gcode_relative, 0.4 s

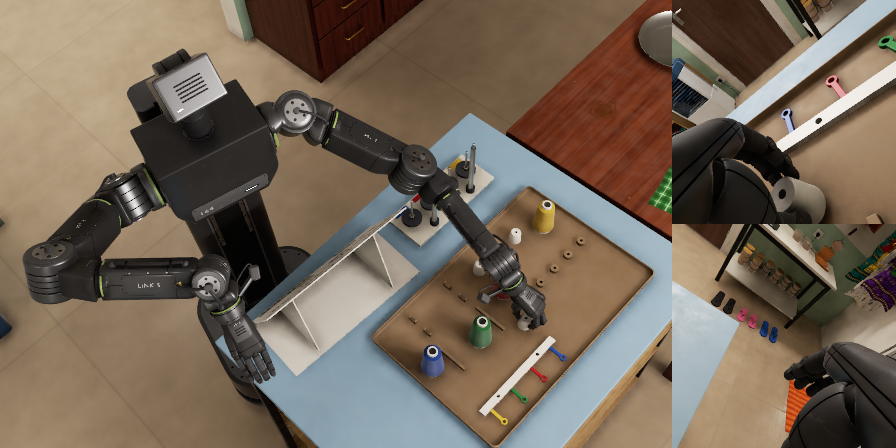R 535 -118 396, 0 0 -100, 100 0 0, 81, tips 13 -10 103, 18 89 104, 3 90 105, -11 90 102, -24 88 86. L 641 487 37, 0 0 -100, -91 -42 0, 23, tips 13 -21 104, 20 -56 105, 5 -57 105, -8 -34 53, -17 -33 48. Base. Camera 1179 -143 1763, -51 18 -84, 49 86 -11

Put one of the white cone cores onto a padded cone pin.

T2 G91 G1 X-28.8 Y8.6 Z75.2 A0.1 B0.0 C3.1 S7.9
T2 M100 (thumb) 0.7 -3.3 -1.7
T2 M100 (middle) -0.1 1.5 -0.2
T2 M100 (ring) 0.0 0.1 -1.6
T2 M100 (little) 0.1 0.0 -1.0
